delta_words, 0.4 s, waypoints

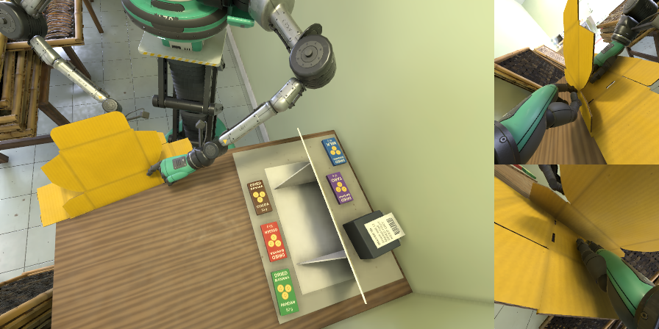R -340 818 331, 7 92 -40, 16 -40 -90, 30, tips 55 104 74, 27 143 97, 4 154 101, -18 145 97, -40 123 85. L -172 731 276, -27 96 -7, 92 28 26, 0, tips 33 -78 94, 28 -110 122, 5 -40 64, -10 -37 59, -22 -37 54. Base. Camera 1606, 11 91 41, 99 -12 0

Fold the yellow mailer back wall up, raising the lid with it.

R left 2 down 14 away 7 tipaway 3 close 14t501500500i500491509m500489511r501491509l500500499 L right 22 down 4 near 29 tipnear 2 ccw 7 tipleft 6t500500500i499508502m500501500r500500500l500500500 B500500500
